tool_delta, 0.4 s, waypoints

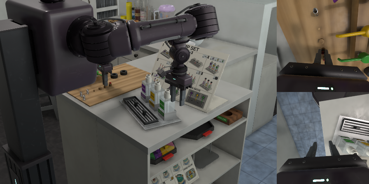R 155 624 1217, 0 100 0, -63 0 77, 40. L -198 745 1686, 0 100 0, -45 0 89, 10. Base. Camera 783, -1 43 90, 100 1 0

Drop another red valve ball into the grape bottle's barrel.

R500500500 L489482457500500500490 B500500500
